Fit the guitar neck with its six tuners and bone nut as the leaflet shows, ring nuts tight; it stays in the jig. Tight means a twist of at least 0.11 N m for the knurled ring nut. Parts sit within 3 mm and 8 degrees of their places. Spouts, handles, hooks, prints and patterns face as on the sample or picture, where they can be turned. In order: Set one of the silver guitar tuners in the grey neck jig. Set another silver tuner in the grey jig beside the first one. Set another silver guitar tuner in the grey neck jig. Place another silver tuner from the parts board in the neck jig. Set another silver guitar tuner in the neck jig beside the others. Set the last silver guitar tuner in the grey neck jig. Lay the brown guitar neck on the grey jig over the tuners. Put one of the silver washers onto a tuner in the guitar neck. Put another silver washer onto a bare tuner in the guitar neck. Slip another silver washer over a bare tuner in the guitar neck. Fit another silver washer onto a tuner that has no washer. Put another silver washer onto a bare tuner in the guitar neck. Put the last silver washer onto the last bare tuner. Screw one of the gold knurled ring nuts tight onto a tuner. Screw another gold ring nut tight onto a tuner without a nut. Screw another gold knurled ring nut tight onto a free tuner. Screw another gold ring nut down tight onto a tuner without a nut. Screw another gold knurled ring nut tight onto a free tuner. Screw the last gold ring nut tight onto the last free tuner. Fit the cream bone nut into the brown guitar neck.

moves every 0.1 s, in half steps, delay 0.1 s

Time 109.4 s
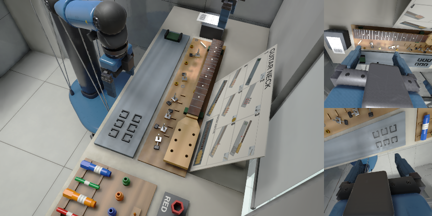C555 R471637368500600500455500411094e421602426 L561621435500600500455500411094e505575490

hold
B500497501
B501490503
B503480505
B504469507
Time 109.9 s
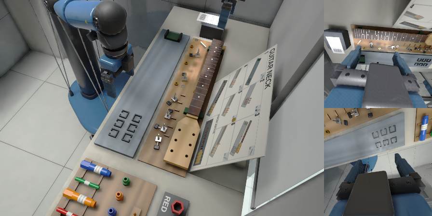C555 R471637367500600500455499410094e420602424 L561621435500600500455500410094e504575489

L496500490 B505460510
B506453512
B508448513
B508445514
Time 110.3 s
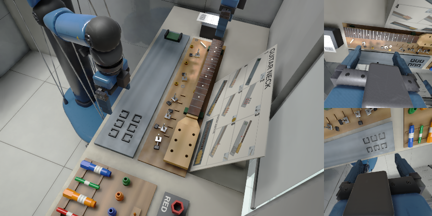C555 R469637350500600500458500409094e417602409 L557621421500600500458500409094e499575476

B508444515
B508444515
B508445514
B507448513
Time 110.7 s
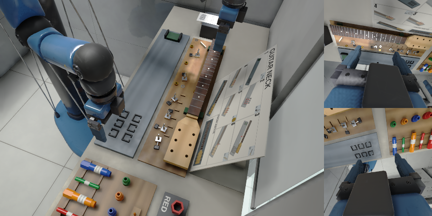C555 R468637329500600500463500407094e413602384 L552621403500600500463500407094e492575455

B506453512
B505460511
B504468508
B503478506
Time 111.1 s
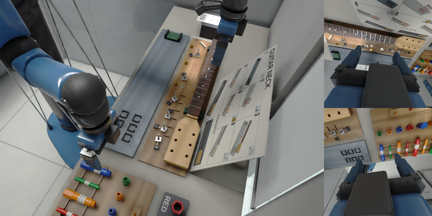C555 R467637311500600500466500406094e410602364 L549621388500600500466500406094e486575438

B502488503
hold
hold
hold
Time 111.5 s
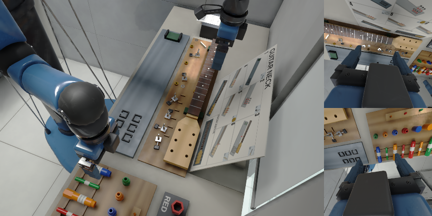C555 R467637307500600500467500406094e410602358 L548621385500600500467500406094e485575432

hold
hold
hold
R499500498
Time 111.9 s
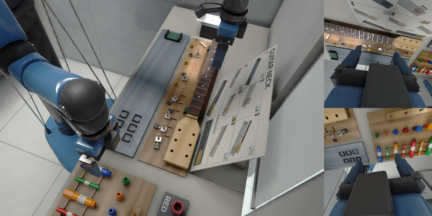C555 R467637308500600500467500406094e410602358 L548621386500600500467500406094e485575433

hold
hold
hold
R500506500e500506500 L500506500e500506500
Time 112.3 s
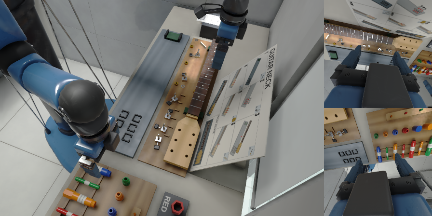C555 R467637308500600500467500406094e410602358 L548621386500600500467500406094e485575432

R499520498e500520500 L499520498e500520500
R499534498e500534500 L499534498e500534500
R500546500e498540501 L500546500e498542501
R501552502e497542504 L500552500e498542501
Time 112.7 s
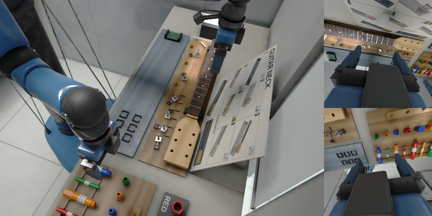C555 R467643307500600500467500406094e410606358 L548627385500600500467500406094e485579433

R501544502e498540501 L501544502e500542500
R500538500e500540500 L499538503e500540500
R500536500e500540500 L500536500e500540500
R498538501e500540500 L499538498e500540500
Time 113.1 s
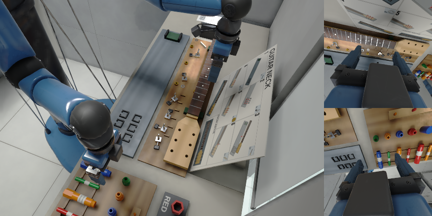C555 R467653308500600500467500406094e409616358 L548637386500600500467500406094e485589433

R500538500e500540500 L499536498e500540500
R500532500e502540499 L500530500e500540500
R500516500e503530496 L501516502e502528499
hold
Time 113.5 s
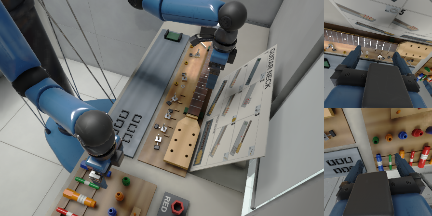C555 R467661308500600500467500406094e410625358 L548645385500600500467500406094e485598433

hold
L498500501
hold
R500500500500500500460
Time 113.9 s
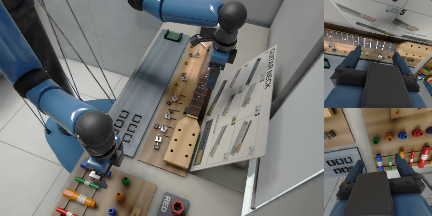C555 R467660308500600500467500406094e410626358 L548645386500600500467500406094e485599433

R505502506500500500460 L498504510
R518504518500498500460 L494508529
R535506536500496500500 L491514560
R553506555500494500460 L487520588
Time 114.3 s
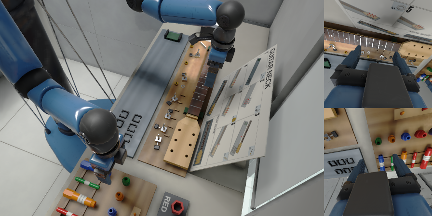C555 R471661312500600500468500405069e411626359 L547647392500600500467500406094e483604437

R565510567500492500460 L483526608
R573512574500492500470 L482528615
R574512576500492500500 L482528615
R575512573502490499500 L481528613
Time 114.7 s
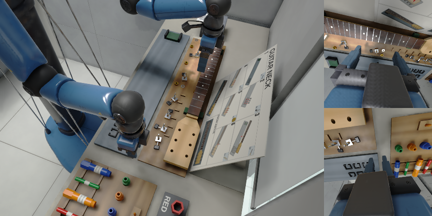C555 R485664325499600500473499404024e415625360 L544652414500600500467500406094e476612448

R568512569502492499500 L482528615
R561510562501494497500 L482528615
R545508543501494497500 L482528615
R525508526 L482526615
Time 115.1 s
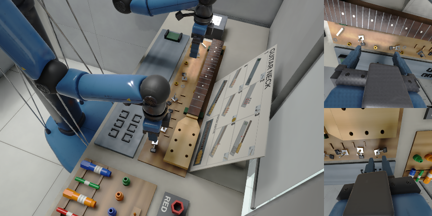C555 R499666340500600500479500402024e423623362 L540658440500600499466499406094e467620461

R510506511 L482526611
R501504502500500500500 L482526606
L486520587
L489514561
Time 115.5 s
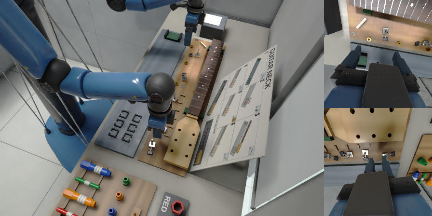C555 R501667342500600500480500402024e425623363 L535664466500600499467499406094e458624471

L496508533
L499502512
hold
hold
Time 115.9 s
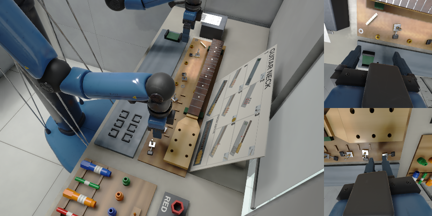C555 R501667342500600500480500402024e425623363 L535665470500600500467500406094e457624472

hold
hold
R496494495
R488492488
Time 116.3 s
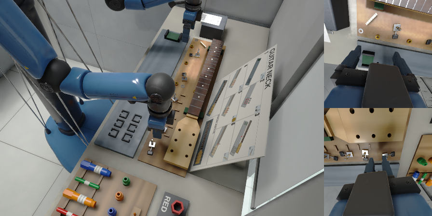C555 R501667342500600500480500402024e425623363 L535665470500600500467500406094e457624472

R479496479 L500500500
R473498475
R481502483
R489506492
